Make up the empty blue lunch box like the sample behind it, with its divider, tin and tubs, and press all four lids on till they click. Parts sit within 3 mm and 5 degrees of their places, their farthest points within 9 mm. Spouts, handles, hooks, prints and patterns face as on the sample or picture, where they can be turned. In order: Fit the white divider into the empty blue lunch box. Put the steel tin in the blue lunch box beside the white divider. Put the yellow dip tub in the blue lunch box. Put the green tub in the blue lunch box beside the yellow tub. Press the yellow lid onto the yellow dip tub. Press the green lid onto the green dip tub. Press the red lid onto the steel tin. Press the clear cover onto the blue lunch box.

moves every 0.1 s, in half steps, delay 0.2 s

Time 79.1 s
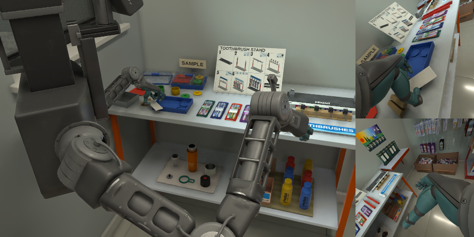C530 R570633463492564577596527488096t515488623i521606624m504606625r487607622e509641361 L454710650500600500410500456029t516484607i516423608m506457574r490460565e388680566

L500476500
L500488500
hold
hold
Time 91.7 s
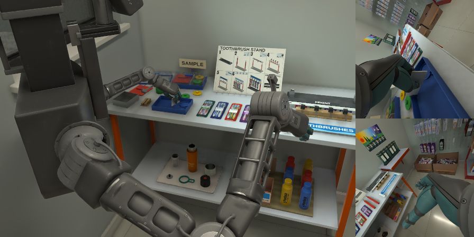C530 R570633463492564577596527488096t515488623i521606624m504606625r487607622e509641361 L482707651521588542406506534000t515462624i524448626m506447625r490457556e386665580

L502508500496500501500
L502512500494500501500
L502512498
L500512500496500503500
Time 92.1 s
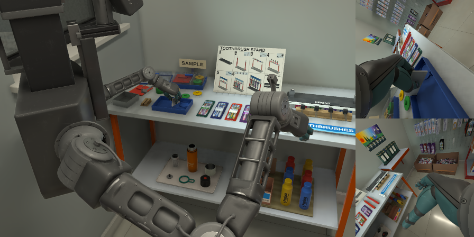C530 R570633463492564577596527488096t515488623i521606624m504606625r487607622e509641361 L482707651521589540406506534000t515462624i524448626m506448625r490457556e386665580

L500512500496500503500
hold
hold
L498506500500500500500
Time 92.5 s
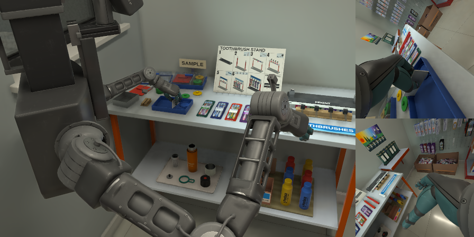C530 R570633464492564577596527488096t515488623i521606624m504606625r487607622e509641361 L482709651520590538406506534000t515462624i524448626m506448625r490457556e388665580

L498502500502500500500
L498500502504500499500
L499496504506500499500
L499494504506500497500
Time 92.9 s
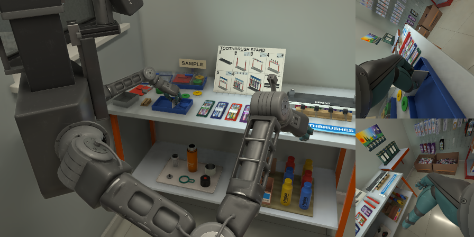C530 R570633463492564577596527488096t515488623i521606624m504606625r487607622e509641361 L482709651520590539406506534000t515462624i524448626m506448625r490457556e387665580

L501492504
hold
L500498500502500500500
L500500500
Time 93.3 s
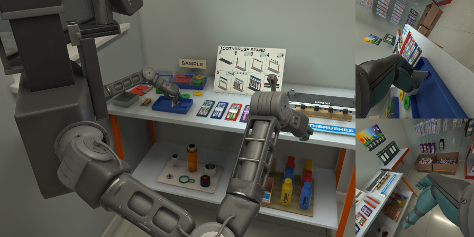C530 R570633463492564577596527488096t515488623i521606624m504606625r487607622e509641361 L482708651521589541406507535000t515462624i524448626m506448625r490457556e387665580

hold
hold
L500502500
L498504502
L498506502500502500500t502492498
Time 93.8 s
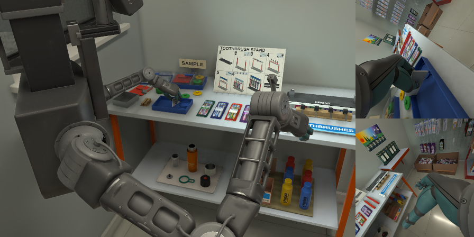C530 R570633463492564577596527488096t515488623i521606624m504606625r487607622e509641361 L482708651521588542406506535000t515462624i524448626m506448625r490457556e386665580

L500506502
L500506500
L500508500
L498510498
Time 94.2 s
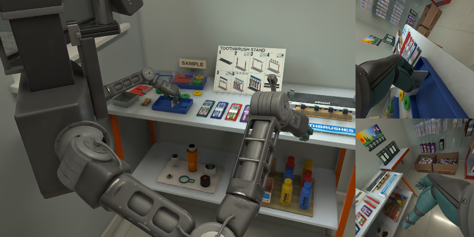C530 R570633463492564577596527488096t515488623i521606624m504606625r487607622e509641361 L482708652522588542407506535000t515462624i524448626m506448625r490457556e387665580

L498512498
L497512496
hold
hold
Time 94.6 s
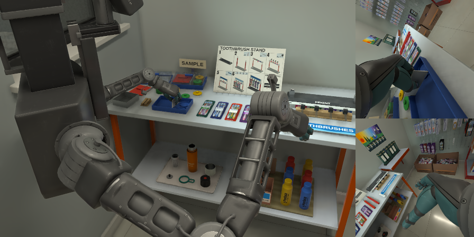C530 R571633464492564577596527488096t515488623i521606624m504606625r487607622e509641361 L482709652522588542407507535000t514462624i524448626m506448625r490457556e387666580

L498506498t502494499i499503499m500503499
L498502498t501498500i500501500m500501500
L500500498t500501500i500499500m500499500
Lt500503499i500496500m500497499
L501500504496500501500t500505500i500495500m500495500
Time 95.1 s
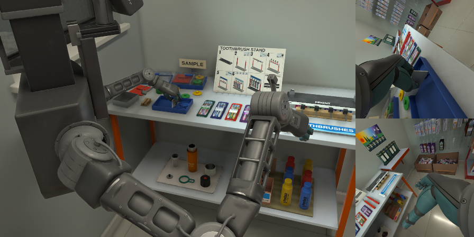C530 R571633464492564577596527488096t515488623i521606624m504606625r487607622e509641361 L482709652522588542407507535000t514462624i524447626m506447625r490457556e387666580

L504498512494500503500t501506500i500491500m500493500r500502504
L507494517492500503500t501503501i500494500r500501505
L507494517492500503500r500501506
L505496515490500504500r500501506
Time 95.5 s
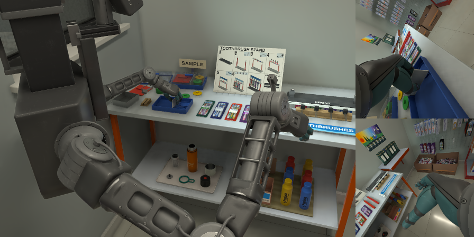C530 R570633463492564577596527488096t515488623i521606624m504606625r487607622e509641361 L482709653521590539407506535013t515468624i524439626m506440625r490459559e390664581

L505496515490500504500t500499500
L507494515492500501500r500501503
L507496515494500501500
L504498510496500503500
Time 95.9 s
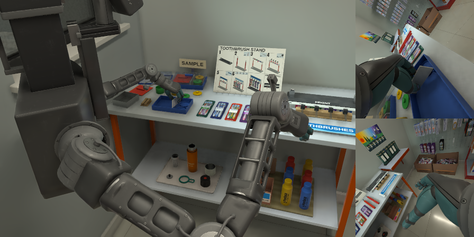C530 R570633463492564577596527488096t515488623i521606624m504606625r487607622e509641361 L483708656519592533406507535013t515468625i524439626m506439625r490460565e394662583

L501498504
hold
hold
Lt500494500i500506500m500504501
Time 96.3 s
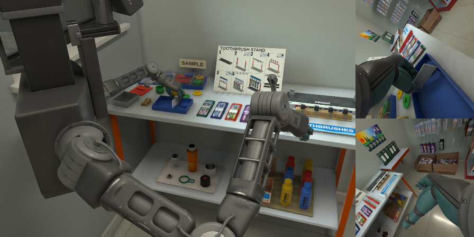C530 R570633464492564577596527488096t515488623i521606624m504606625r487607622e509641361 L484707658518593531406506535013t515467625i524439626m506439625r490460566e398661585

hold
Lt500494500i500507500m500505500
Lt500494499i500507499m500506499
Lt500498500m500506500
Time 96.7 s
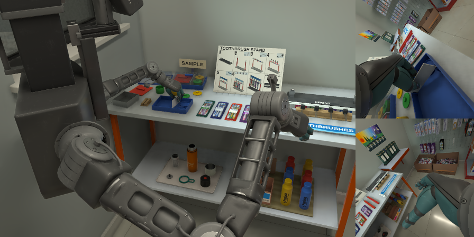C530 R570633463492564577596527488096t515488623i521606624m504606625r487607622e509641361 L484707658518593531406506535004t515463625i524444626m506443626r490460566e398661585

L500500500502500500500t501496499i499503499m500501500
L500498498504500497500t501491497i498504498m500501498r500500498
L500496498506500497500t501488496m499502498r500500497
L500496498506500497500i499505498m499504498r500500497
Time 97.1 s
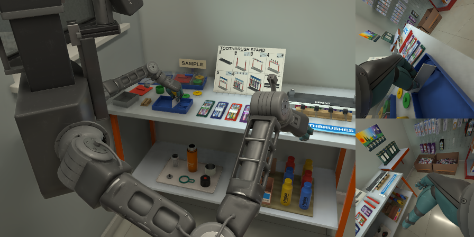C530 R570633463492564577596527488096t515488623i521606624m504606625r487607622e509641361 L484707657518593532406506535000t515462625i524447626m507447626r490460566e398661585

L500498500506500499500i499506498r500500497
L500500500506500499500r500500497
L500502498508500497500r500500497
L500504498508500497500
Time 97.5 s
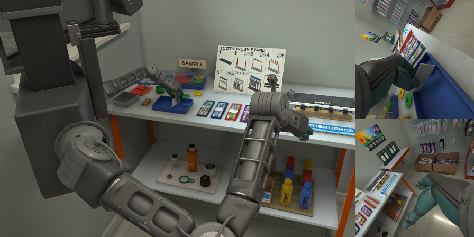C530 R570633463492564577596527488096t515488623i521606624m504606625r487607622e509641361 L484707657520591536407506535000t515460624i524447626m506446625r490460561e395662584

L500504498508500497500r500499497
L500504498508500499500
L500506498508500499500
L500506498508500497500r500499499
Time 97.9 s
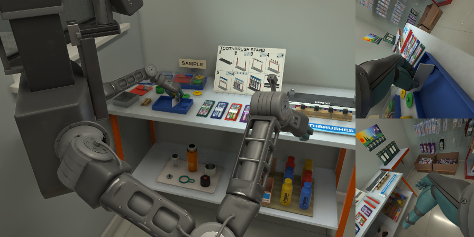C530 R570633463492564577596527488096t515488623i521606624m504606625r487607622e509641361 L484707657521589541407506535000t515460624i524447626m506446625r490459558e393663583

L500504498506500497500
L500504498506500499500
L500504498504500499500r499499499
hold
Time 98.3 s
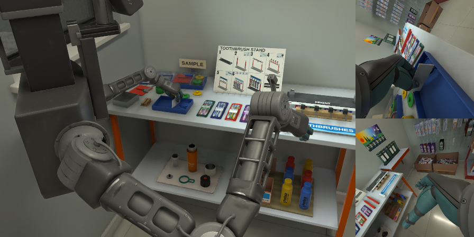C530 R570633464492564577596527488096t515488623i521606624m504606625r487607622e509641361 L483708657523586545407506536000t515460624i524447626m506446625r490458557e390665581

hold
Lt501495499i499503500m500502499
L500500498t501500500i500501500m500501500r501501501
Lt500502500i500497500m500498500
Lt500504500i501493501m500495500
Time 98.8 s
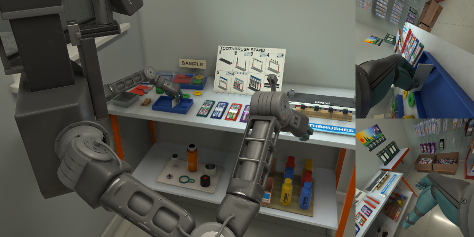C530 R570633464492564577596527488096t515488623i521606624m504606625r487607622e509641361 L483708657523586546407506536000t514461625i524447626m506446625r489457556e390665581

L497498492496502501500t500506499i500490500m500493499r500500502
L495496483492502503500i500494499m500495500r500501505
L492492477488502504500i499498499r500501505
L492492475488502504500t501501500r500501506
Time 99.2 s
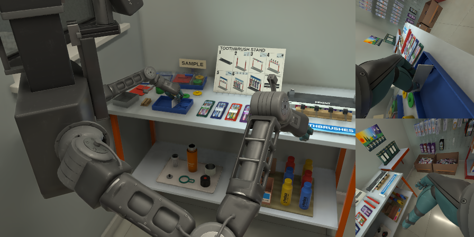C530 R570633463492564577596527488096t515488623i521606624m504606625r487607622e509641361 L483708656523586545407506536009t514465625i525441627m506441625r490458557e390665581

L492492475487502504500
L492492475487502504500r500500503
L492492477488502504500e489490506
L493494481490502504500
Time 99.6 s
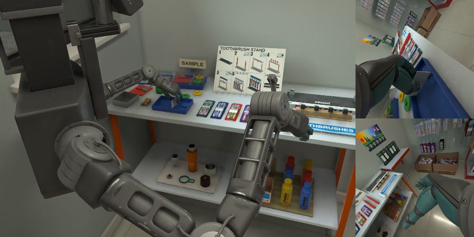C530 R570633463492564577596527488096t515488623i521606624m504606625r487607622e509641361 L481706650520591536407506537014t515468624i524439626m506439625r490460565e387664581

L496498488
hold
hold
hold
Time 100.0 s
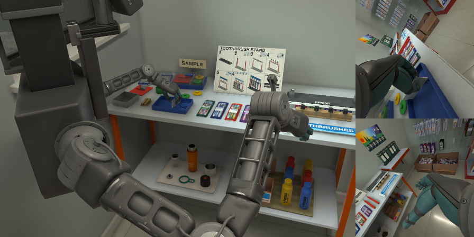C530 R570633464492564577596527488096t515488623i521606624m504606625r487607622e509641361 L480705647519593531407506537014t515468624i524439626m506439625r490459566e386663582

Lt500496500i500506500m500505500
hold
Lt500496501i500507500m500505500
Lt500496500i500507499m500505499
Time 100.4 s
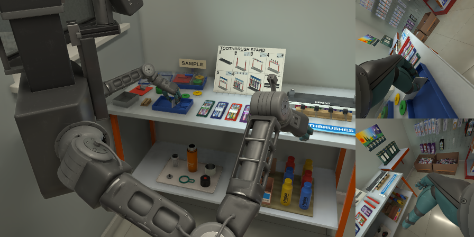C530 R570633463492564577596527488096t515488623i521606624m504606625r487607622e509641361 L480705646519593531407506537009t515466624i524442626m506442626r490459566e386663582

Lt500495500m500505500
Li500502500m500504500
Lt500492498i499503499m500501499
Lt501485494i498507497m500504496r500500497
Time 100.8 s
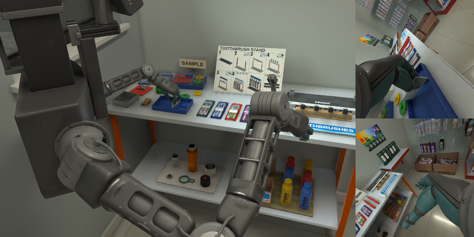C530 R570633463492564577596527488096t515488623i521606624m504606625r487607622e509641361 L480705646519593531407507537000t515463625i524447626m506448626r490459566e386663582

Lt502479491i497510495m500507495
L498504498t502481492r500500497
L498508498502500500500i497511496m499509496r500500497
L498512498504500497500i497512496
